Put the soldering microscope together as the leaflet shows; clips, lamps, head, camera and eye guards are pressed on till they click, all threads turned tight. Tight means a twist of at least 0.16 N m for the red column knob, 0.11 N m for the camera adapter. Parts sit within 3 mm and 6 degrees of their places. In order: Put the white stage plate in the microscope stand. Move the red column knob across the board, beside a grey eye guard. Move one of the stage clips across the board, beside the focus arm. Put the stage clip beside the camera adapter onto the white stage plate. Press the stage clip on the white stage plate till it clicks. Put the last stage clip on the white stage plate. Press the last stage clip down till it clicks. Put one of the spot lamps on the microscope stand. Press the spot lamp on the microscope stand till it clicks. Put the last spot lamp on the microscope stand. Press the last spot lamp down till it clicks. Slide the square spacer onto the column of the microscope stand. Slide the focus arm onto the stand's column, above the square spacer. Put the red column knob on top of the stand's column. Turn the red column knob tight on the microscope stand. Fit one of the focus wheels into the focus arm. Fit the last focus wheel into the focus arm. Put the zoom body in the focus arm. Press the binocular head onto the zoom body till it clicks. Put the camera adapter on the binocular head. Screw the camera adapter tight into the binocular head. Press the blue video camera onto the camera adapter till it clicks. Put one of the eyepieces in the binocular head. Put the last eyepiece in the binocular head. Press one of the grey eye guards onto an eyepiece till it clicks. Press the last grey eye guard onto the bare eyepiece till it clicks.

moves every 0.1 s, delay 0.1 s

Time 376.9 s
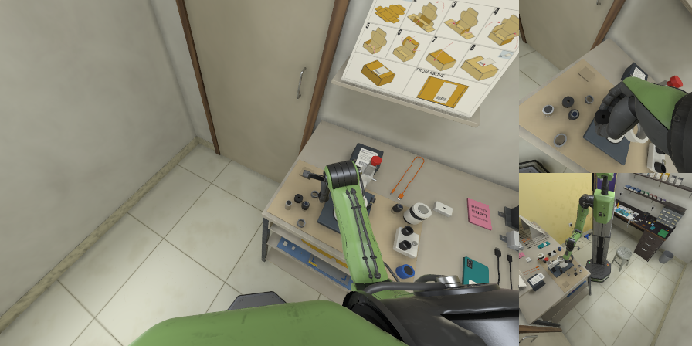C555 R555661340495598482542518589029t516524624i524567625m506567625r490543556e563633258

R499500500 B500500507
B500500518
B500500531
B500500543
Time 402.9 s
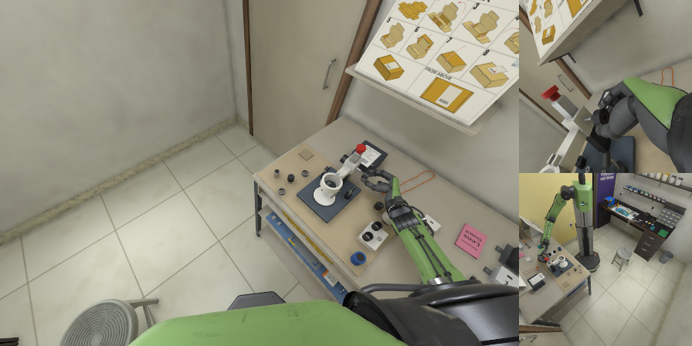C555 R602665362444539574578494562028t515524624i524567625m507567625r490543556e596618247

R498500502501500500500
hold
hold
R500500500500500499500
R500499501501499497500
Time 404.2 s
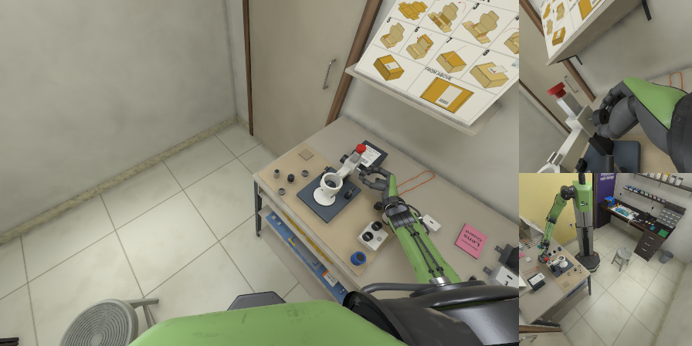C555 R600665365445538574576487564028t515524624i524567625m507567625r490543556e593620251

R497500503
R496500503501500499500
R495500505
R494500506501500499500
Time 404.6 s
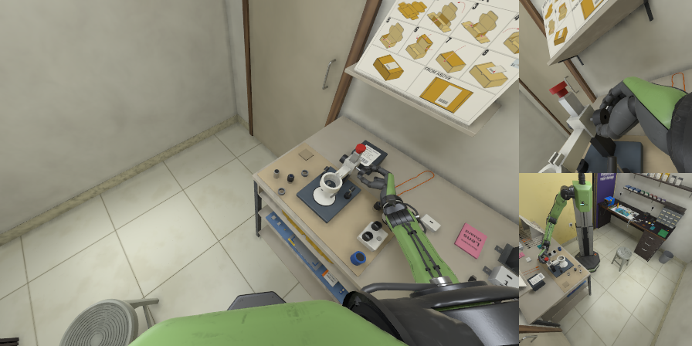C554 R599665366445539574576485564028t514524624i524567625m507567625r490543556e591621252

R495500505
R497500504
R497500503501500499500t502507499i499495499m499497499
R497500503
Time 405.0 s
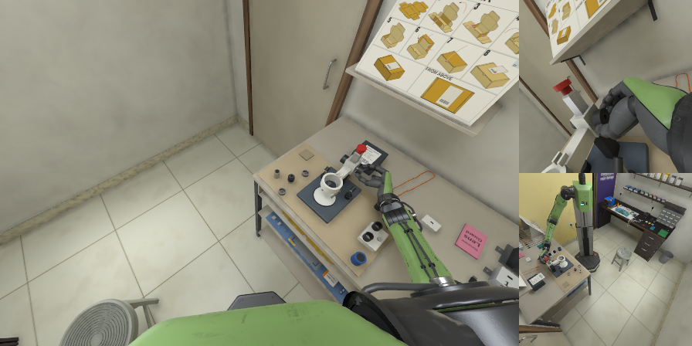C555 R598665368446538575575484563028t515524624i524567625m507567625r490543556e590621253

R497500503r500500501
R498500503m500498500
hold
hold
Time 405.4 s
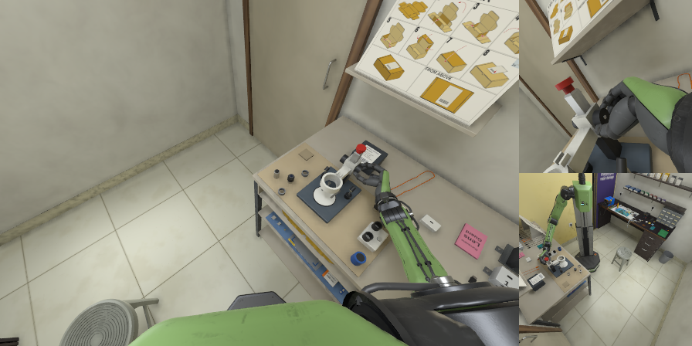C555 R597665369446538575575483563028t516524624i524567625m506567625r490543557e589622254

Rt500507499i500496499
Rt500502500i500499500m500499500
Rt500499500i500501500m500501500
Rt500498500i500503500m500503500
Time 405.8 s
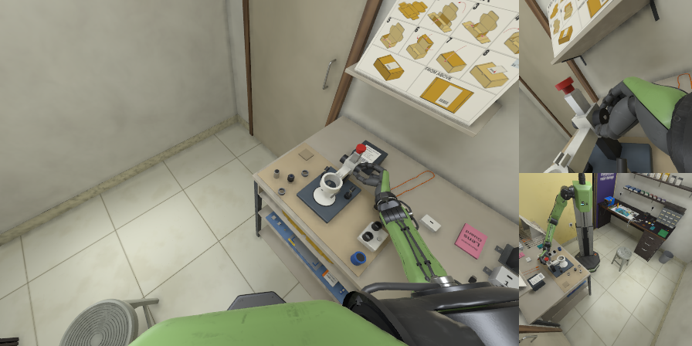C555 R597665369446538575575483563029t516523625i524567625m506567625r490543557e589622254

Rt500497500i500504500m500504500
Rt500496500i500505500m500505500
Rt500495500i500507500m500507500r500498504
Rt500497500i500505500r500499505
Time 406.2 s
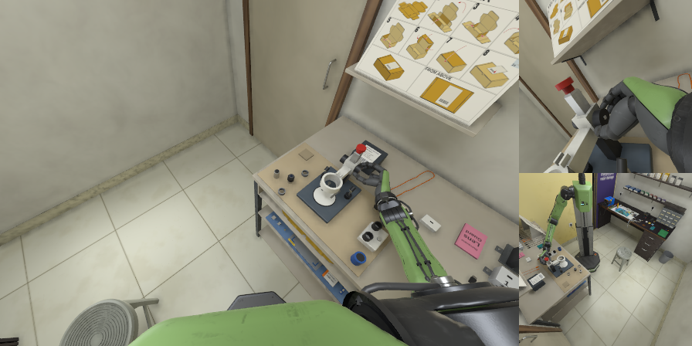C555 R597665369446538575575482563036t516520625i524571626m506571625r490543557e589622254

Rr500499505
Rr500499505
Rr500499504
Rr500499503
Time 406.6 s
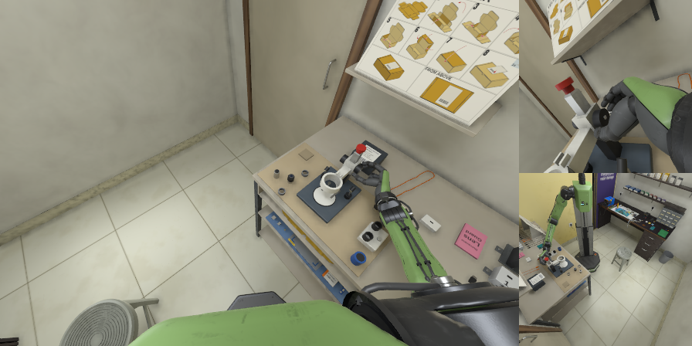C555 R597665369446538575575482563044t515517625i524576626m506576625r490541564e589622254

hold
hold
R505498493500499499500
R511495487499498498500
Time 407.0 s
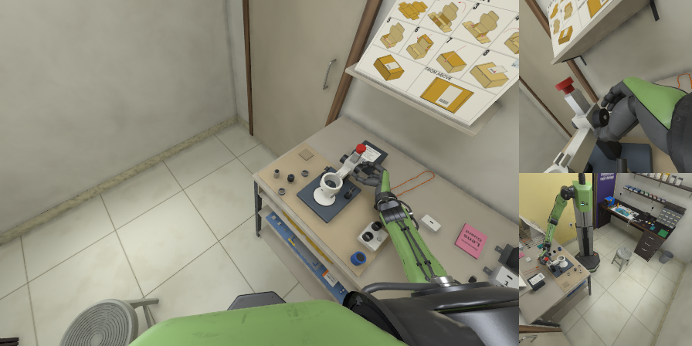C555 R598665368446539575575482564044t515517625i524576626m506576625r490540566e590621253

R510488487496498496500
R505481490494498494500
R493474493492499493500
R482471495491499491500
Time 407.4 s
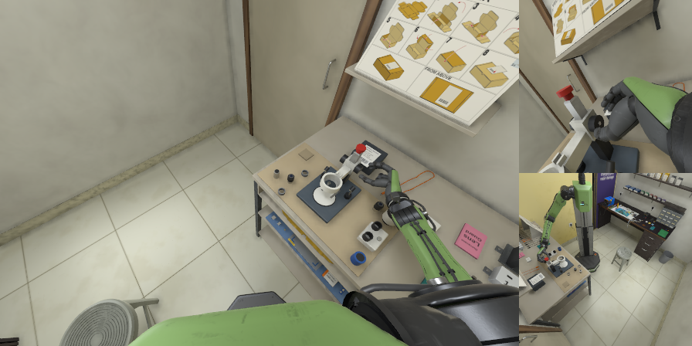C555 R600659364447547570572482567044t515517625i524576626m506576625r490540566e597617248

R474469493491499490500
R470470488491499491500
R467472482491499491500
R464474476491498491500
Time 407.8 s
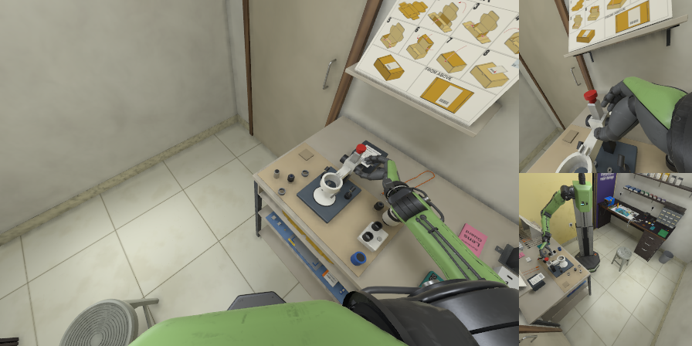C555 R587645358455565561568481570044t515517625i524576626m506576625r490540566e608606241

R460479473492497490500
R458485472494495490500
R456492473495493490500
R456496475496492489500
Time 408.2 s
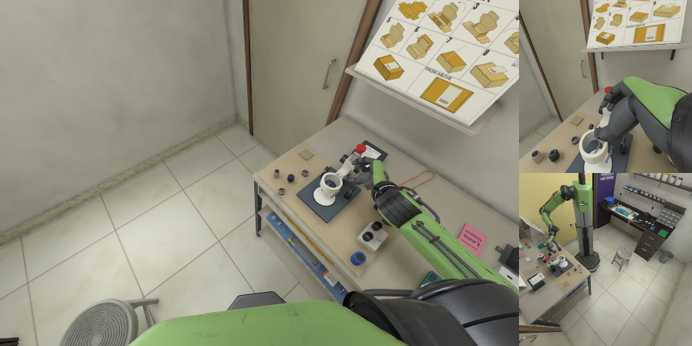C555 R570639346463577552561478576044t516517625i524576626m506576625r490540566e607607236

R461496479497492490500
R467495482498493492500
R474495485499494494500
R481496488499495496500
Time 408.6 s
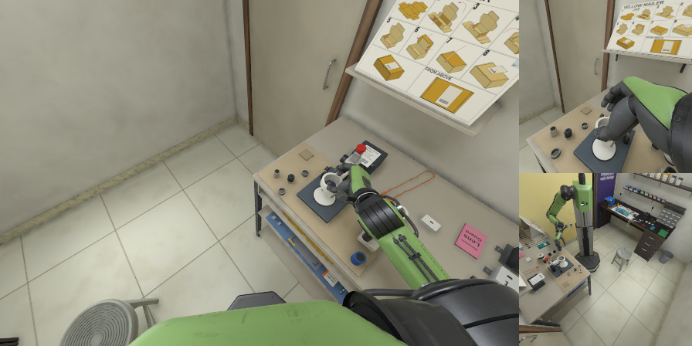C555 R556637338468583546549473583044t516517625i524576626m506576625r490540566e595618232

R490498493
R497500497500499499500
hold
R500501500500500500500
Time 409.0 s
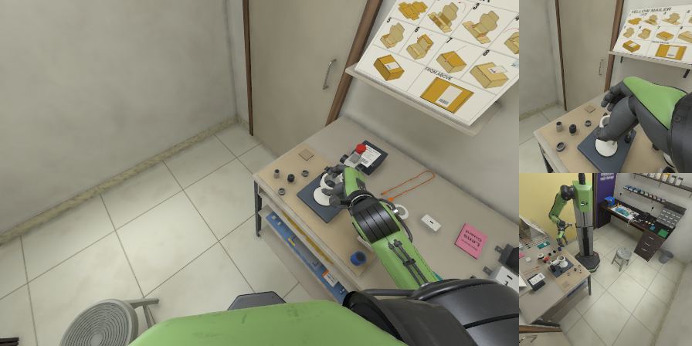C555 R553636337469584545547473584044t516517625i524576626m506576625r490540566e592620231

B500500499
B500500494
B500500484
B500500471
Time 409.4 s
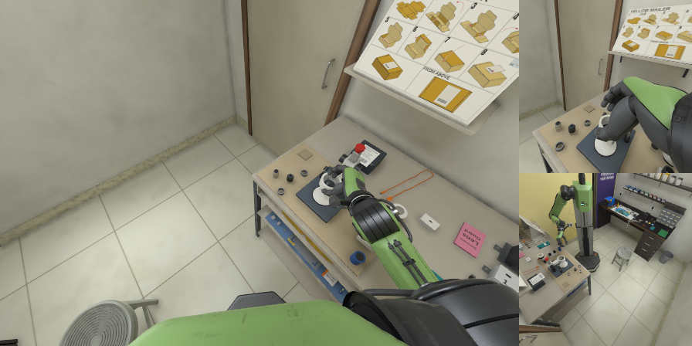C555 R553636337469584545547473584044t516517625i524576626m506576625r490540566e592620230

R501500499 B500500460
B500500450
R501499499 B500500442
B500500435
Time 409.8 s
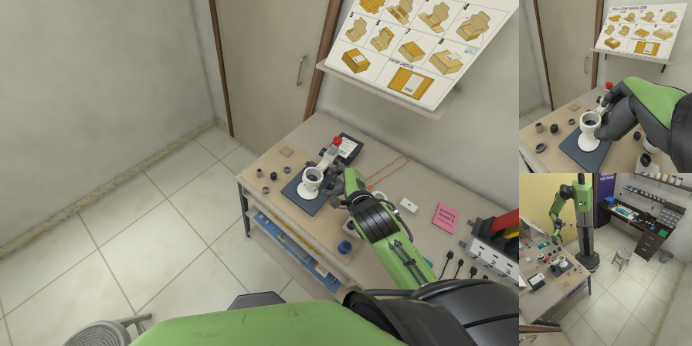C555 R553637336469584545547473584044t516517625i524576626m506576625r490540566e592620233

B500500429
B500500425
B500500422
B500500422
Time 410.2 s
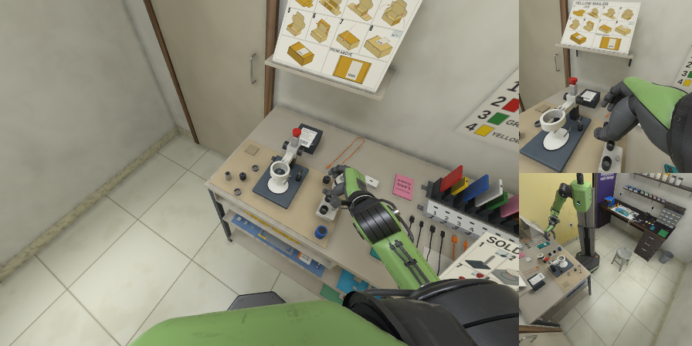C555 R553636336469584545547473584044t516517625i524576626m506576625r490540566e593619233

R500500500 B500500423
B500500427
B500500432
B500500439
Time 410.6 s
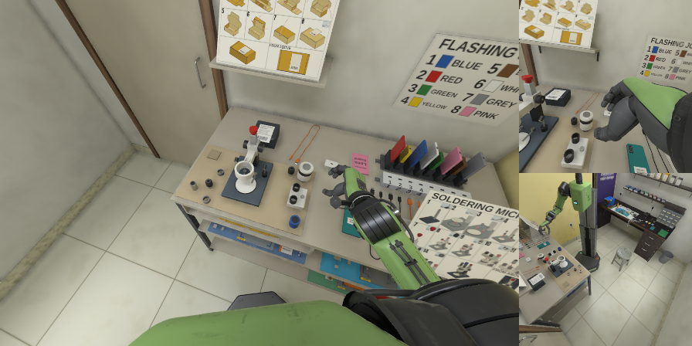C555 R553636336469584545547473584044t516517625i524576626m506576625r490540566e593619233

B500500447
B500500456
B500500467
R498500501 B500500479
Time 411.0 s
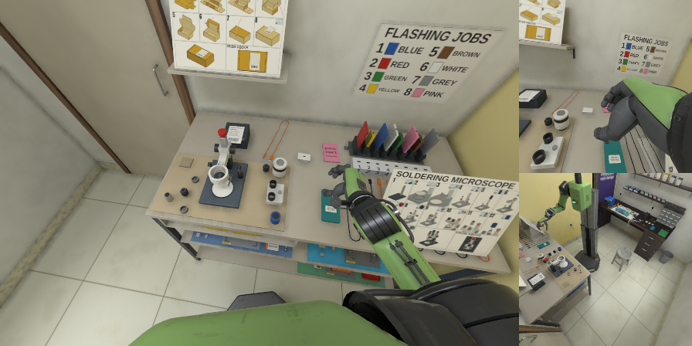C555 R553636336469584545547473584044t516517625i524576626m506576625r490540566e593619231

B500500490
hold
hold
R503505506499501498500t499498500i500502500m500502500 B500500500
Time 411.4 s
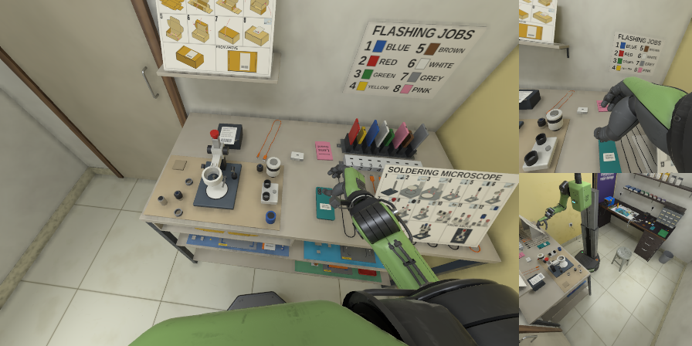C555 R553636337469584545547473584044t516517625i524576626m506576625r490540566e592620231

R507510513499501496500t499490500i500511500m500511500
R510515520498501494500t500486500i500515500m500515500
R512519527497502493500
R511525534495501491500
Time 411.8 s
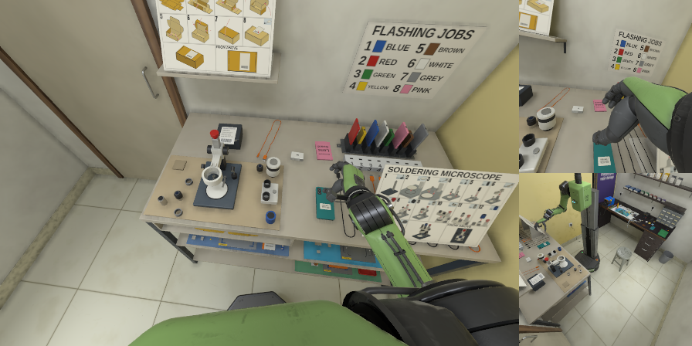C555 R557643345477587543546472584070t515505625i524590626m506589625r490540566e586625237

R508530539493500490500
R502531541491498490500
R494530541490495491500
R485528540490492492500
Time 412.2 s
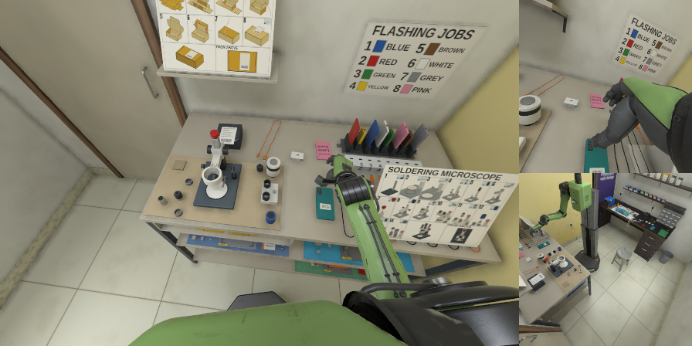C555 R559655359487594532541475588074t515503625i524591626m506591625r490540566e574631249

R476525539490490493500
R468519536490488494500
R462514532491486495500
R458510528492485495500
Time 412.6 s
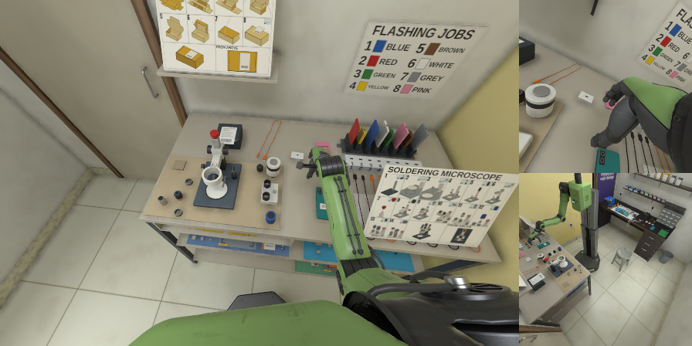C555 R545666376493599514521488597074t515503625i524591626m506591625r490540566e553631273

R455506525493484496500
R454502522494484496500
R455500519495484497500
R460501514496486497500
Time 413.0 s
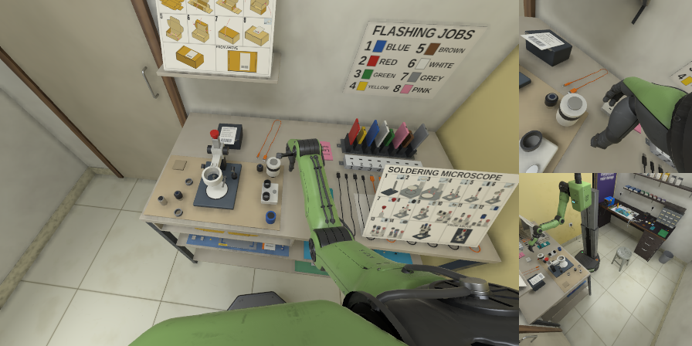C555 R528668385497600504499496600074t515503625i524591626m506591625r490540566e542626285

R467504510498488498500
R477509506499492499500
R486511503499495499500
R493507502
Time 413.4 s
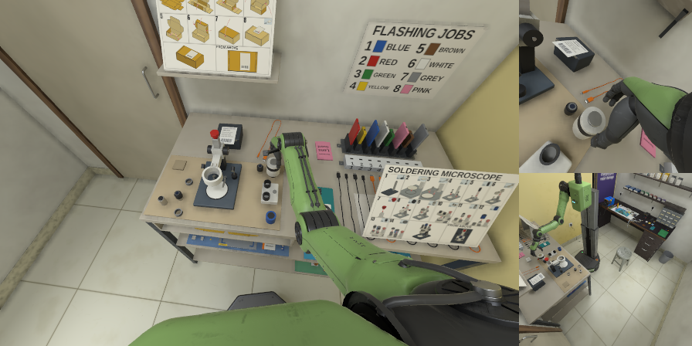C555 R515671389500600500483500598074t515503625i524591626m506591625r490540566e533620293

hold
R499500500
hold
hold
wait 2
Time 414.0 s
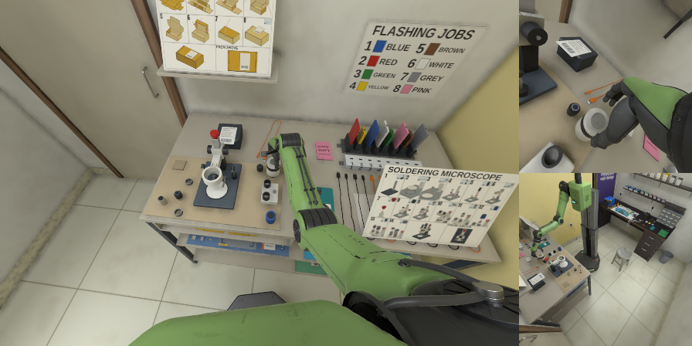C555 R514672389500600500482500598074t515503625i524591626m506591625r490540566e532619294

R500501500
hold
hold
hold
R499508500
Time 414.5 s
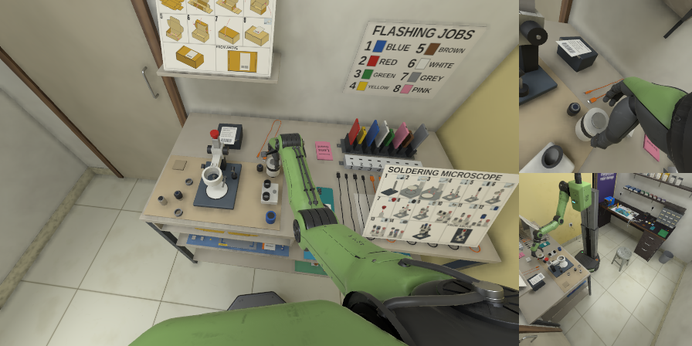C555 R514672389500600500482500598074t515503625i524591626m506591625r490540566e532619294

R499516499
R499517499
R500513500
R500509500
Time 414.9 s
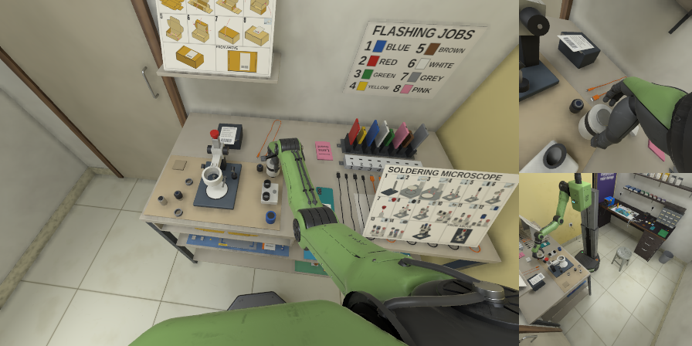C555 R514678389500600500482500598074t515503625i524591626m506591625r490540566e532619294

R500506500
hold
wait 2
Rt500504500i500496500m500495500
hold
